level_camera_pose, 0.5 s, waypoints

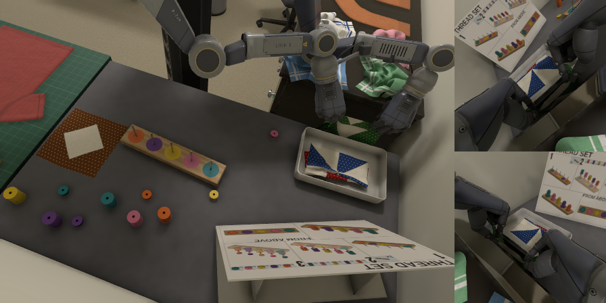R 397 651 504, 46 88 8, 1 9 -100, 0, tips 13 36 124, 17 47 124, 7 45 62, -10 43 55, -22 42 51. L 502 651 471, -2 99 11, 47 -9 88, 0, tips 15 -31 123, 18 -45 123, 6 -45 63, -10 -43 56, -22 -42 51. Base. Camera 740, 8 87 49, 100 -9 0
R599663376546588508501509400000t500500500i500500500m500500500r500500500l500500500 L626663368498599511547491588000t500500500i500500500m500500500r500500500l500500500 B500500500

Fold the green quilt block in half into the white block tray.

Rt506533484i506470481m500500501r500501500 L625663367t504470487i506528482m500500501l501501501
